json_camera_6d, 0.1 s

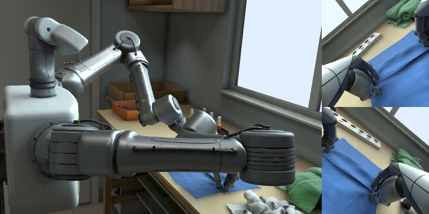R 192 245 1089, -5 97 25, 91 -5 41, 9, tips 17 44 135, 25 74 136, 7 64 136, -11 51 132. L 116 198 1255, -5 97 25, -91 6 -40, 16, tips 17 -43 134, 25 -81 136, 7 -71 135, -11 -51 132. Base. Camera 517, 5 -97 -25
{"right": {"position": [0.192, 0.245, 1.089], "rotation": [-0.407, -0.250, 0.879, 0.912, -0.054, 0.407], "gripper": 0.009, "thumb": [0.017, 0.044, 0.135], "index": [0.025, 0.074, 0.136], "middle": [0.007, 0.064, 0.136], "ring": [-0.011, 0.051, 0.132]}, "left": {"position": [0.116, 0.198, 1.255], "rotation": [0.407, 0.246, -0.880, -0.912, 0.060, -0.405], "gripper": 0.016, "thumb": [0.017, -0.043, 0.134], "index": [0.025, -0.081, 0.136], "middle": [0.007, -0.071, 0.135], "ring": [-0.011, -0.051, 0.132]}, "base": [0.000, 0.000, 0.000]}

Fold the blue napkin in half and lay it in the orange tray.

{"right": {"position": [0.191, 0.247, 1.089], "rotation": [-0.406, -0.249, 0.879, 0.912, -0.050, 0.407], "gripper": 0.002, "thumb": [0.018, 0.050, 0.134], "index": [0.025, 0.072, 0.135], "middle": [0.007, 0.062, 0.135], "ring": [-0.011, 0.057, 0.132]}, "left": {"position": [0.115, 0.201, 1.255], "rotation": [0.405, 0.246, -0.880, -0.913, 0.051, -0.406], "gripper": 0.012, "thumb": [0.018, -0.047, 0.134], "index": [0.025, -0.079, 0.136], "middle": [0.007, -0.069, 0.135], "ring": [-0.011, -0.052, 0.131]}, "base": [0.000, 0.000, 0.000]}
